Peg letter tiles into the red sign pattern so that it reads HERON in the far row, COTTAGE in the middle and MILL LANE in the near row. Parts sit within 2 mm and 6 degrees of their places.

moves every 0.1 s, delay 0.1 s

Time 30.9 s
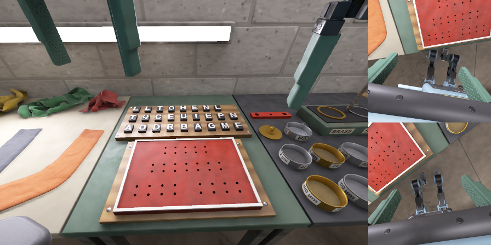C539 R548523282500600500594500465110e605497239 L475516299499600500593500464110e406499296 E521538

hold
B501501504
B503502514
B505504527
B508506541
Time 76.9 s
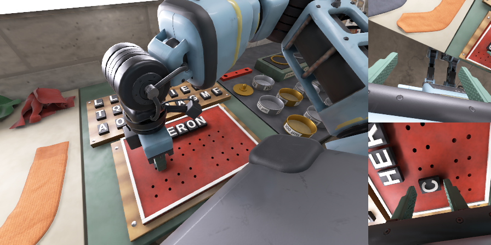C549 R486580294500600500545500411050e552514334 L428512242500600500579501562110e395495182 E462548

R483494517
R475498524e488500498
R468501532
R463501537501500500500
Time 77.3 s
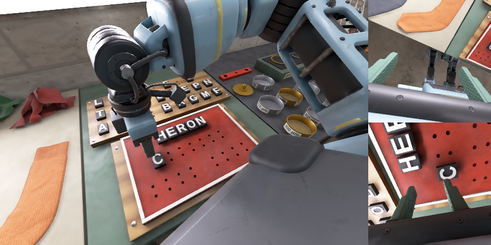C549 R478578302500600500545500411050e549514334 L428512242500600500579501562110e395495182 E462548

R461501539
R461500538
R465502534
R470504529
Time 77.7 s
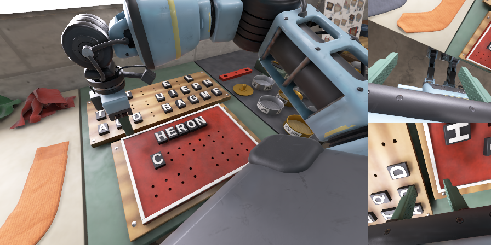C549 R461578318500600499545499411050e539518332 L428513242500600500579501562110e395495182 E462548

R478507521501500500500e482505494
R486509514
R493506507
hold
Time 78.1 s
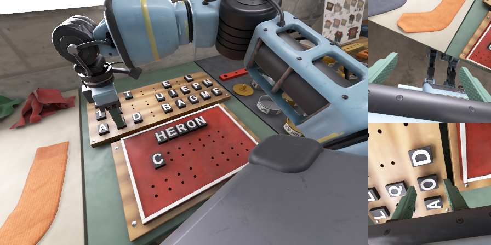C549 R453581326501600500545500411050e530521330 L428513242500600500579501562110e395495182 E462548

hold
hold
R500505500
R500511500500499500500
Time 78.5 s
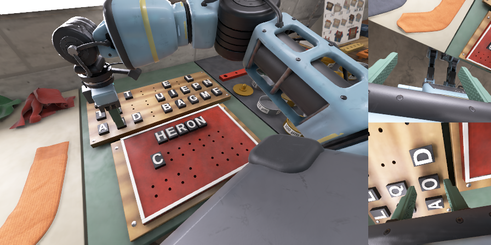C549 R452581326500600500545500411050e530521330 L428513242500600500579501562110e395495182 E462548

R500513500
R500510500
R500506500
R501503500500500500460
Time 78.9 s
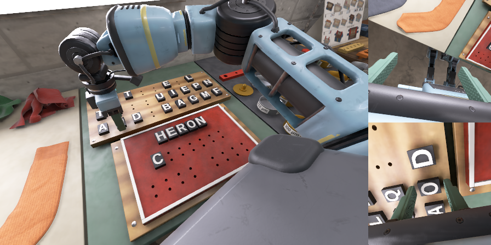C549 R452586326500600500546500411050e529523330 L428513242500600500579501562110e395495182 E462548

R501502500500500500460
R500502500500500500460
R500502500500500500490
R500502500500500500490
R500501500500500500490
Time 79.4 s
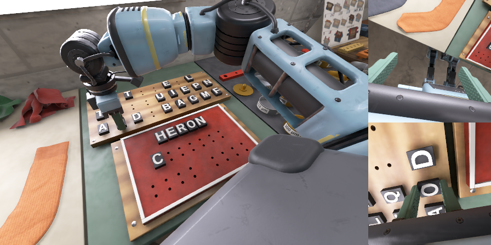C549 R453587326500600500546500411037e529524330 L428513242500600500579501562110e395495182 E462548

R500499500
R500493500
R500486499
R504483497
R509483494
